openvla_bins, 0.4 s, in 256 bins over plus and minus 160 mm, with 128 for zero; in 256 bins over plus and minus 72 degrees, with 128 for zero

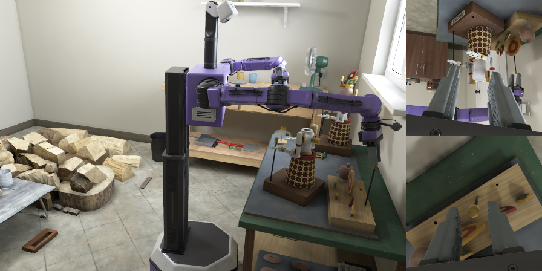R 656 94 1241, 19 97 17, -64 25 -72, 34. L 427 -237 1779, -3 86 -51, 98 -6 -17, 36. Base. Camera 750, 3 -94 -34

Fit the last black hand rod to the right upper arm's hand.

129 137 129 128 128 128 91 128 128 128 128 128 128 97 128 128 128
